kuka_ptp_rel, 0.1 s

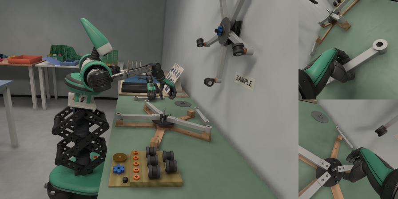R joints 60 100 -35 117 92 -63 16, 478 -399 207, 1 0 -100, 99 10 1, 44, tips 15 17 124, 21 76 126, 4 76 125, -13 77 122, -27 79 109. L joints 81 41 -71 74 108 -76 -71, 567 148 18, 0 0 -100, 12 99 0, 44, tips 15 -17 125, 21 -77 126, 4 -76 125, -13 -77 122, -28 -79 109. Torso joints 172. Base. Camera -56 -1528 590, 33 89 -31, 94 -33 6

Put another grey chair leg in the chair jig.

R: GRIP(44.4)
L: GRIP(36.4)
L: SET_thumb({thumb_x 0.1, thumb_y -6.9, thumb_z 0.0})
L: SET_index({index_x 0.0, index_y 5.0, index_z 0.0})
L: SET_middle({middle_x 0.0, middle_y 5.1, middle_z 0.0})
L: SET_ring({ring_x 0.0, ring_y 6.1, ring_z -1.0})
L: SET_little({little_x -0.1, little_y 7.1, little_z 0.0})
